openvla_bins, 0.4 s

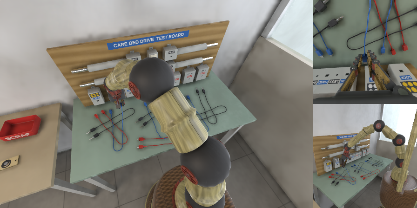R -243 4 944, -8 39 92, -96 22 -18, 17. Base. Head -19 52. Camera 1643, 0 -61 -79

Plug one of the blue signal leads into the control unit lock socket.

181 98 125 127 125 123 0 128 128 128 128 128
